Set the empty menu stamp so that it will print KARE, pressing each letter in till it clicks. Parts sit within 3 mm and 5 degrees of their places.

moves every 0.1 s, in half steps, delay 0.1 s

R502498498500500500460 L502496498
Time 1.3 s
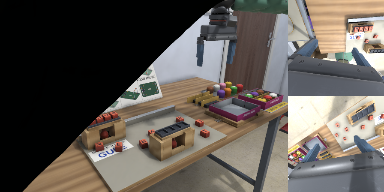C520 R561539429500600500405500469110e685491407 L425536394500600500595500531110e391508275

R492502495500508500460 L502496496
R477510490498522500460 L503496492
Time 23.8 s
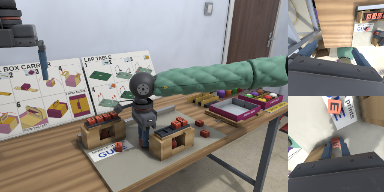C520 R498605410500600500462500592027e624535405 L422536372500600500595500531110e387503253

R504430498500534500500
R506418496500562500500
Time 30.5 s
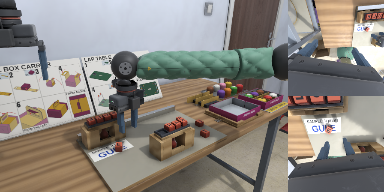C520 R484589405501600499563500577044e611530405 L422536372500600500595500531110e387503253

R470536498502416502500
R484530499502432502500
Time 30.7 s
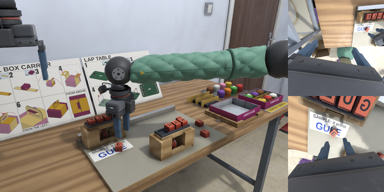C520 R479594405500600499532501595044e605528405 L422536372500600500595500531110e387503253

R494522500500452500500
R498512498500472500500
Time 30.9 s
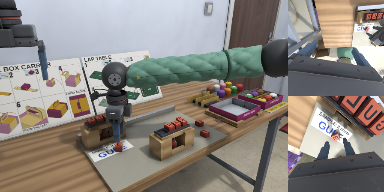C520 R477598405500600500507500600044e603528404 L422536372500600500595500531110e387503253

R500504498500488500500
hold
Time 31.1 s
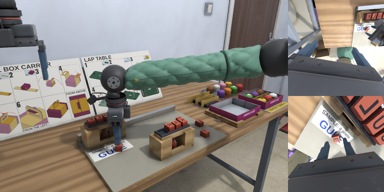C520 R476599405500600500495500600044e602527404 L422536372500600500595500531110e387503253

hold
R504516498500500502500
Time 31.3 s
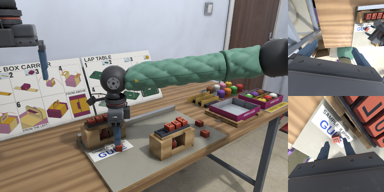C520 R476600405501600500494500600044e602527404 L422536372500600500595500531110e387503253

R504532498
R504532498
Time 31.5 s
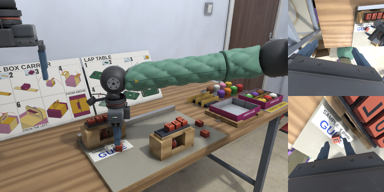C520 R476601405500600500494500600044e602528404 L422536372500600500595500531110e387503253

R500518500
R502508500
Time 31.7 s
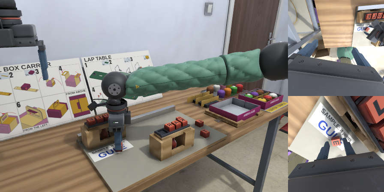C520 R476605405500600500494500600044e602530403 L422536372500600500595500531110e387503253

R502500498
hold
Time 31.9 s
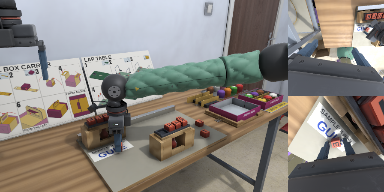C520 R476606405500600500494500600044e602531403 L422536372500600500595500531110e387503253

R502496498500500500460
R502498500500500500460
